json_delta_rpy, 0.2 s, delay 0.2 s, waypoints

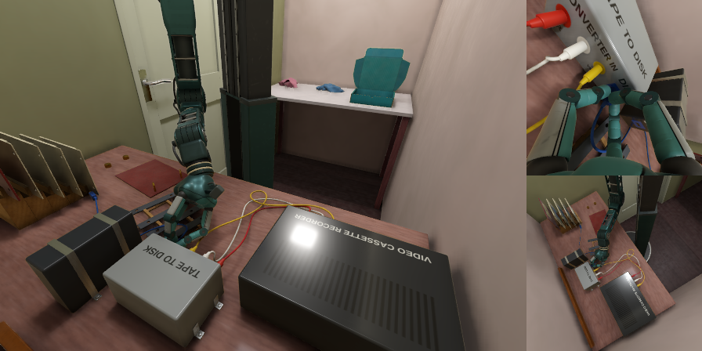R 258 371 54, 68 46 -57, 71 -59 39, 6, tips 0 -15 150, 0 0 142, -15 9 151. Base. Camera 281 775 438, -45 -73 -52, -86 52 1

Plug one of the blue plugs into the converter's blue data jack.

{"arm": {"position": {"x": 1.9, "y": 1.3, "z": 1.1}, "rotation": {"roll": 0.7, "pitch": -0.8, "yaw": 0.0}, "grip": 0.00, "thumb": {"thumb_x": 0.0, "thumb_y": 17.4, "thumb_z": -9.5}, "index": {"index_x": -7.4, "index_y": -4.2, "index_z": -5.5}, "middle": {"middle_x": 24.5, "middle_y": -14.5, "middle_z": -15.9}}, "base": {"forward": 0.5, "left": 0.0, "turn_left": 0.0}}
